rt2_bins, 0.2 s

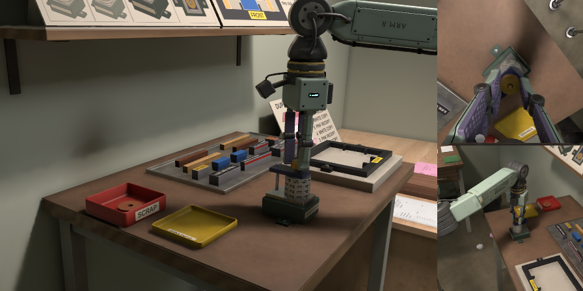R 619 -150 115, 0 0 -100, -77 64 0, 27. Camera 260 530 348, 60 -75 -27, -78 -63 1

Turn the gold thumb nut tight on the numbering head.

0 128 128 129 128 128 44 254
